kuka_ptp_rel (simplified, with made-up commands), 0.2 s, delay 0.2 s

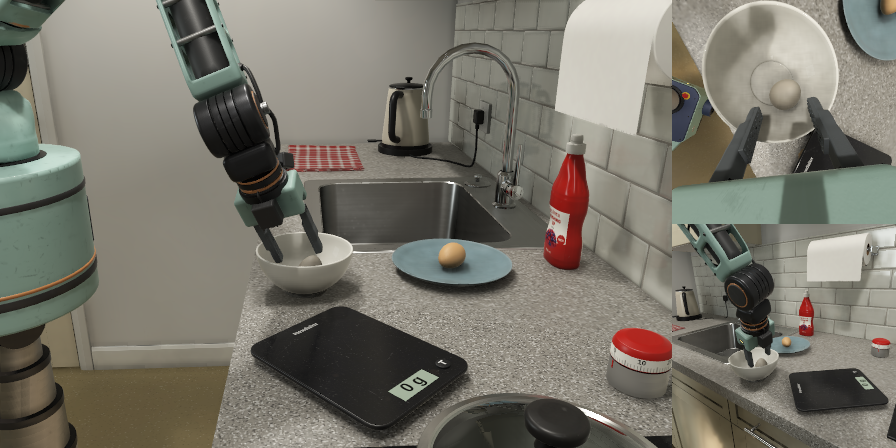R joints 67 50 -15 101 -115 -41 13, 247 -548 73, 45 -3 -89, 53 -79 29, 52. Torso joints 291. Camera -300 -1117 387, 70 63 -32, 67 -74 0

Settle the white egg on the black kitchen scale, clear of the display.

PTP_REL {A1 -0.14, A2 1.00, A3 0.36, A4 -0.47, A5 0.78, A6 0.54, A7 -0.50}
